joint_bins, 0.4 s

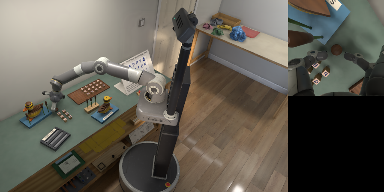R joints 8 77 13 50 -29 48 71, 852 -24 863, 24 2 -97, 18 -98 3, 42, tips 0 -34 158, 30 125 157, 0 31 160, -30 123 158. Torso joints 886. Base. Camera 59 1168 2202, 5 -74 -67, -99 -14 8

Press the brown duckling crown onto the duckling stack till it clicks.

127 139 127 119 129 125 127 71 128 128 128 128 128 128 128 128 128 128 128 128 128 128 128 128
